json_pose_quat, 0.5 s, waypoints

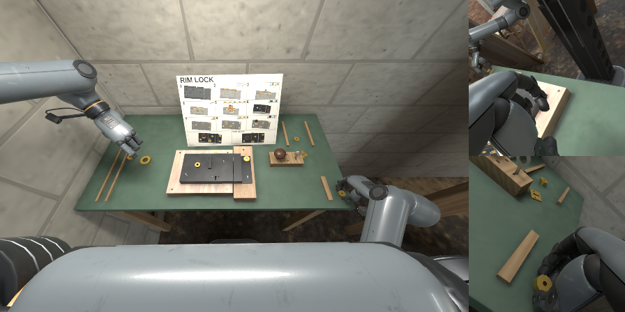R 326 -424 867, 2 -1 -100, 100 2 2, 17, tips 16 28 123, 25 63 124, 6 60 124, -13 40 60. L 438 354 1008, 0 0 -100, 56 83 0, 20, tips 17 -21 107, 26 -72 109, 6 -43 74, -13 -40 66. Base. Camera 119 0 1453, 55 -1 -84, -1 -100 0
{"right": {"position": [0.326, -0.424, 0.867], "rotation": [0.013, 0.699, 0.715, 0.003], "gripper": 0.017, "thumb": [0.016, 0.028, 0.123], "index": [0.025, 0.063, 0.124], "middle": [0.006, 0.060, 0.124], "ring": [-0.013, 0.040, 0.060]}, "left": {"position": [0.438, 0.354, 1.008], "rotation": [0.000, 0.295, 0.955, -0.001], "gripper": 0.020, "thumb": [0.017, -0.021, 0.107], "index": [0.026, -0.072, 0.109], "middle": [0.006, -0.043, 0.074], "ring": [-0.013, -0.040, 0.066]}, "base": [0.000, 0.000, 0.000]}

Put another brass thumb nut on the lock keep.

{"right": {"position": [0.326, -0.424, 0.882], "rotation": [0.013, 0.700, 0.714, 0.005], "gripper": 0.002, "thumb": [0.018, 0.042, 0.120], "index": [0.025, 0.058, 0.123], "middle": [0.006, 0.054, 0.122], "ring": [-0.013, 0.041, 0.057]}, "left": {"position": [0.439, 0.354, 1.008], "gripper": 0.021, "middle": [0.006, -0.043, 0.075], "ring": [-0.013, -0.041, 0.066]}}
